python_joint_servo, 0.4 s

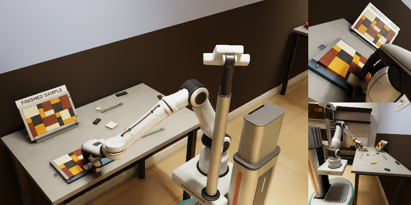R joints -77 21 98 -80 74 86, 372 550 871, 25 0 -97, 97 0 25, 9, tips 24 45 154, 25 85 156, 9 64 89, -14 61 80, -31 60 72. Torso joints 350. Base. Camera -754 1153 1982, 64 -57 -52, -66 -75 2
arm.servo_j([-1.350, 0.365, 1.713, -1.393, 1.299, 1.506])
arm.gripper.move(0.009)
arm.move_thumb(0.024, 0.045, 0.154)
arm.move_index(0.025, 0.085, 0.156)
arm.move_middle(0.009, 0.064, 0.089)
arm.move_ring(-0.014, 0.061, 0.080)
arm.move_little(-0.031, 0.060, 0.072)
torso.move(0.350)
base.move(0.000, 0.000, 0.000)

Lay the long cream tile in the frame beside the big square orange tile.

arm.servo_j([-1.344, 0.388, 1.690, -1.394, 1.292, 1.506])
arm.gripper.move(0.000)
arm.move_thumb(0.025, 0.050, 0.152)
arm.move_index(0.026, 0.081, 0.154)
arm.move_ring(-0.014, 0.061, 0.079)
